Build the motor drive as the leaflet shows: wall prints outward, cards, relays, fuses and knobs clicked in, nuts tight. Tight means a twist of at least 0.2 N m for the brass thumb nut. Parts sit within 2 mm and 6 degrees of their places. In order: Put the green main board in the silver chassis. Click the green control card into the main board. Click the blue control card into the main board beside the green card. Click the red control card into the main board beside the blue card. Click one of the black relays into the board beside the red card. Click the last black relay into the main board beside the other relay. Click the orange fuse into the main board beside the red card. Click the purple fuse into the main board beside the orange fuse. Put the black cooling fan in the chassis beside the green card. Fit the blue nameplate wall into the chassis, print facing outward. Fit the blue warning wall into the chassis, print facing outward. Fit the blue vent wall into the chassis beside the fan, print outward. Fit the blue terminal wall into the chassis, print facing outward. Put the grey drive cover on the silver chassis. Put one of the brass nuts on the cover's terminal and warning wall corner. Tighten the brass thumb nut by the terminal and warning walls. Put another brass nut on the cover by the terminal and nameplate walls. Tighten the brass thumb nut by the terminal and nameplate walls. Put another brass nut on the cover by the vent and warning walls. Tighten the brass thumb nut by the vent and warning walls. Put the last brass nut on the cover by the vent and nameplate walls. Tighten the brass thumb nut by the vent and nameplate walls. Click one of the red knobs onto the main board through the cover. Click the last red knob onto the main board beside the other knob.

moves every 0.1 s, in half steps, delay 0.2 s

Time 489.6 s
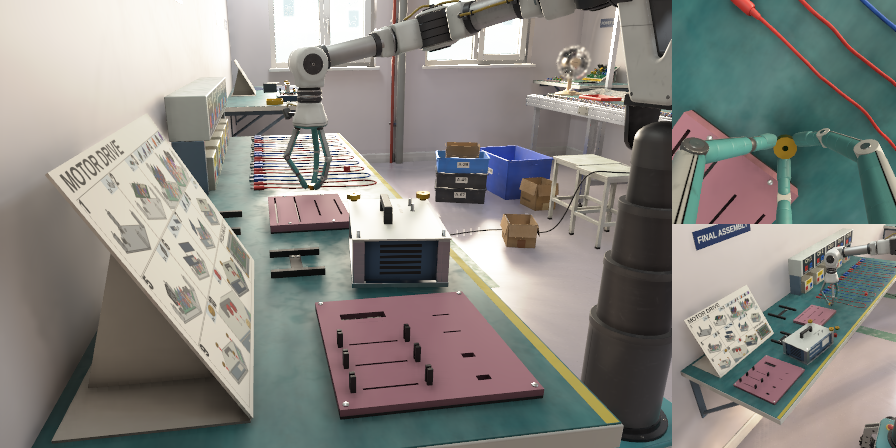C519 R485579571500600500595500532019t500485698i514509699m486508699e566487605

R513474436500450500500
R514478429500444500500
R516478415500434500500
R518476398500420500500
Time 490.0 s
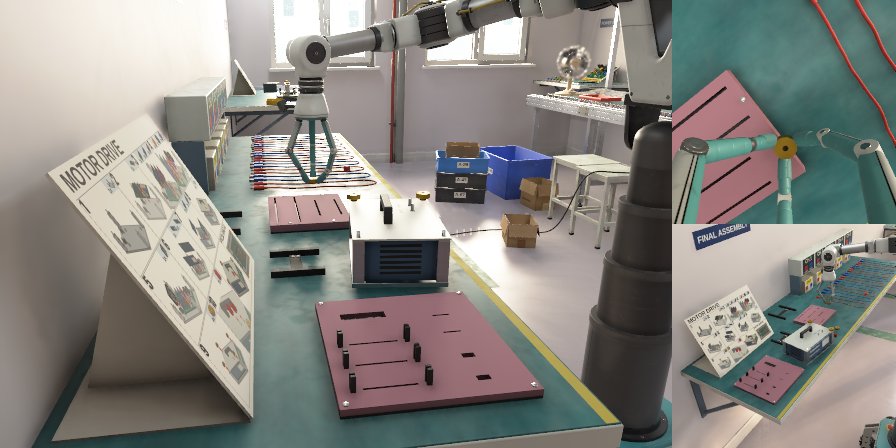C519 R487574561500600500583500556019t500485698i515509699m487508699e565486604

R521472377500404500500
R522470362500392500500
R525468352500384500500
R525468348500380500500
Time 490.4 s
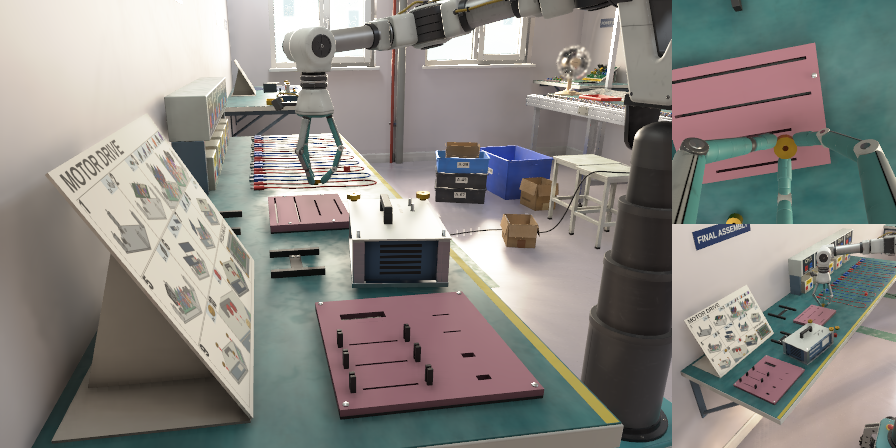C519 R489570543500600500546500589019t500485698i515509699m487508699e560486599

R525468348500380500500e451490418
R525468348500380500500e453490413
R525466348501380502500
R525466348501380502500
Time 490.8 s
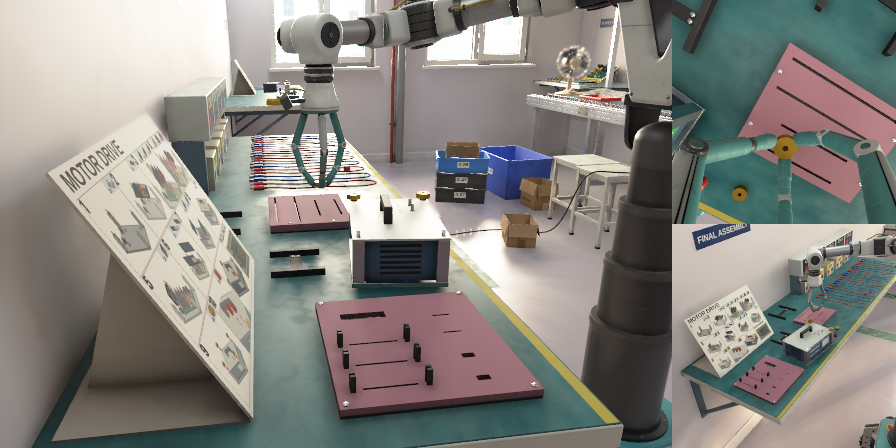C519 R493565517500600500476500597019t500485698i515509699m487508699e552486586

R525466348500380500500
R525468348500380500500
R525468348498380501500
R526468352499380503500
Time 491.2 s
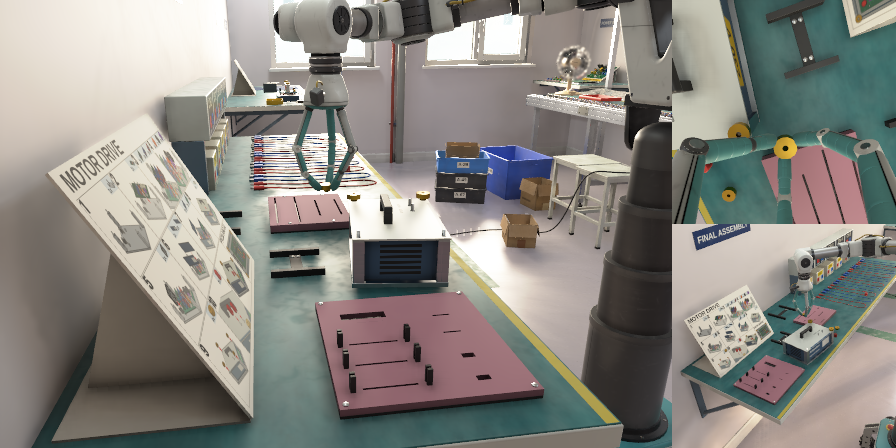C519 R497560491500600500418500557019t500485698i515509699m487508699e545484569

R524470363499390503500
R522474379501402502500
R517480400501420502500
R514484416500432500500
